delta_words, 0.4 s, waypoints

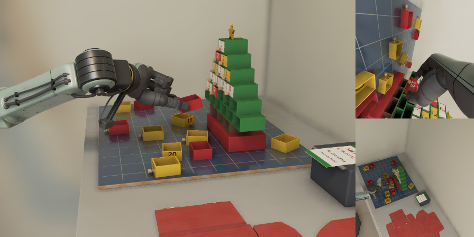R 0 245 875, 88 41 25, -28 0 96, 23, tips 19 27 148, 20 85 150, 8 54 76, -13 52 67. Base. Camera 363, 0 31 95, 100 1 0

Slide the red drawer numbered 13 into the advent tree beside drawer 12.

R right 38 up 7 away 19 tipaway 1 ccw 1 tipright 2 close 15t501510498i501490498m500499501r500500500 B501500500
